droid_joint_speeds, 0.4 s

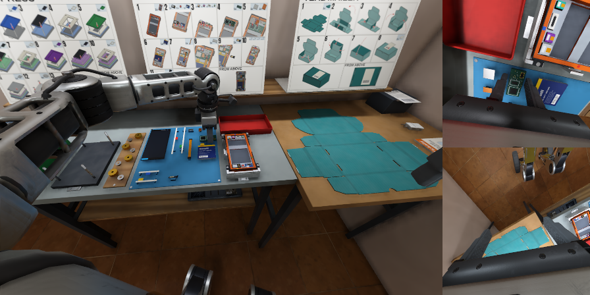R joints 121 69 -86 126 -60 109 -117, 295 -260 246, 0 0 -100, 0 100 0, 110. L joints 84 30 -92 72 -93 84 -28, 543 179 20, 0 0 -100, -94 -34 0, 36. Torso joints 356. Base. Head 15 45. Camera 119 21 408, 68 18 -71, 26 -97 0

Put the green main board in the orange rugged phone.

[0.00, 0.00, 0.00, 0.00, 0.00, 0.00, 0.00, 0.00, 0.00, 0.01, 0.00, 0.00, 0.00, 0.00, -0.02, 0.72, 0.000, 0.000, 0.000, 0.000, 0.00, 0.00]
